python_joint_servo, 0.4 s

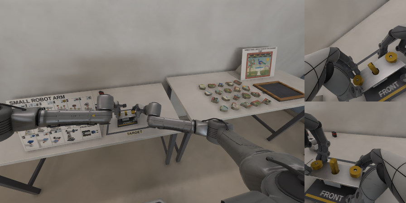R joints 44 32 -64 94 20 -43 92, 687 12 31, 3 58 -81, 100 0 4, 63, tips 12 13 134, 25 92 136, 7 92 135, -11 43 70. L joints 73 46 -93 106 35 -64 96, 682 111 75, 0 -1 -100, -100 -2 0, 28, tips 15 -28 134, 26 -73 135, 7 -72 135, -11 -44 66. Torso joints 672. Base. Camera 136 -16 639, 74 -15 -66, -20 -98 0
right.servo_j([0.761, 0.560, -1.111, 1.642, 0.354, -0.742, 1.599])
right.gripper.move(0.063)
right.move_thumb(0.012, 0.013, 0.134)
right.move_index(0.025, 0.092, 0.136)
right.move_middle(0.007, 0.092, 0.135)
right.move_ring(-0.011, 0.043, 0.070)
left.servo_j([1.272, 0.811, -1.629, 1.850, 0.616, -1.113, 1.681])
left.gripper.move(0.028)
left.move_thumb(0.015, -0.028, 0.134)
left.move_index(0.026, -0.073, 0.135)
left.move_middle(0.007, -0.072, 0.135)
left.move_ring(-0.011, -0.044, 0.066)
torso.move(0.672)
base.move(0.000, 0.000, 0.000)

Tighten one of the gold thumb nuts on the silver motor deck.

right.servo_j([0.751, 0.553, -1.111, 1.632, 0.333, -0.736, 1.600])
right.gripper.move(0.067)
right.move_thumb(0.012, 0.010, 0.135)
right.move_middle(0.006, 0.092, 0.135)
left.servo_j([1.273, 0.580, -1.508, 1.681, 0.848, -1.715, 2.294])
left.gripper.move(0.020)
left.move_thumb(0.016, -0.033, 0.134)
left.move_index(0.026, -0.071, 0.135)
left.move_middle(0.007, -0.068, 0.135)
left.move_ring(-0.011, -0.044, 0.071)
torso.move(0.670)
